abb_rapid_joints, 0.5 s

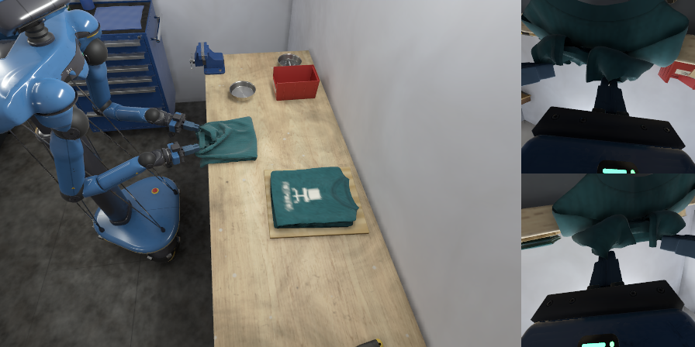R joints -17 -29 132 4 -21 -4, 458 -93 941, 94 32 -13, -32 95 0, 4. L joints -29 -24 129 -20 -24 19, 462 40 941, 93 -36 -13, 36 93 1, 3. Torso joints 605. Base. Camera 593 -1019 1991, 11 57 -81, 99 -15 3
T_ROB_R: MoveAbsJ [-17.2,-28.7,132.1,4.0,-21.0,-4.0], vmax, fine, tool0;
T_ROB_R: g_MoveTo 3.6;
T_ROB_L: MoveAbsJ [-29.0,-24.4,129.4,-20.0,-23.7,19.1], vmax, fine, tool0;
T_ROB_L: g_MoveTo 3.3;
Set_torso [605.3];
Set_base [0.0,0.0,0.0];

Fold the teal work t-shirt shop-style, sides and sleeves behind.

T_ROB_R: MoveAbsJ [-17.5,-29.4,128.9,4.3,-15.9,-4.2], vmax, fine, tool0;
T_ROB_R: g_MoveTo 0.0;
T_ROB_L: MoveAbsJ [-29.3,-25.3,126.5,-25.5,-19.6,25.0], vmax, fine, tool0;
T_ROB_L: g_MoveTo 0.0;
Set_base [-0.2,0.0,0.0];
